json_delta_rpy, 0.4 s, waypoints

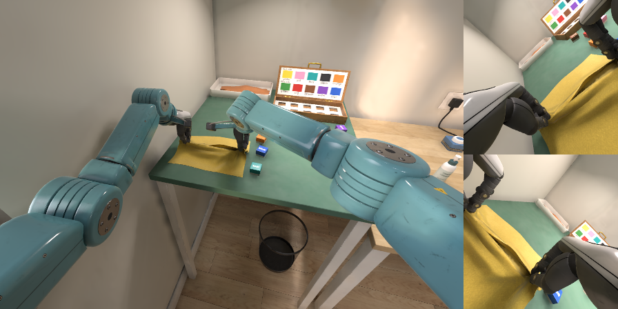R 717 -31 42, 6 -1 -100, 99 -12 6, 0, tips 16 34 124, 21 46 124, 3 43 124. L 746 154 43, 5 -1 -100, -98 19 -5, 0, tips 12 -42 123, 21 -47 125, 4 -56 123. Base. Head 0 40. Camera 173 0 461, 76 0 -64, 0 -100 0

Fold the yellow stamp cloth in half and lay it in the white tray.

{"right": {"position": {"x": 11.5, "y": -5.1, "z": 34.7}, "rotation": {"roll": -0.6, "pitch": -5.2, "yaw": 1.0}, "thumb": {"thumb_x": 2.7, "thumb_y": 29.0, "thumb_z": -12.9}, "index": {"index_x": -3.6, "index_y": -19.5, "index_z": -10.0}, "middle": {"middle_x": 2.3, "middle_y": -6.7, "middle_z": -4.1}}, "left": {"position": {"x": 17.1, "y": -7.1, "z": 35.0}, "rotation": {"roll": -1.1, "pitch": -5.4, "yaw": 1.8}, "thumb": {"thumb_x": 6.9, "thumb_y": -27.4, "thumb_z": -14.0}, "index": {"index_x": -3.6, "index_y": 21.3, "index_z": -11.4}, "middle": {"middle_x": 0.2, "middle_y": 4.3, "middle_z": -2.1}}, "head": {"pan": 1.1, "tilt": 0.1}}
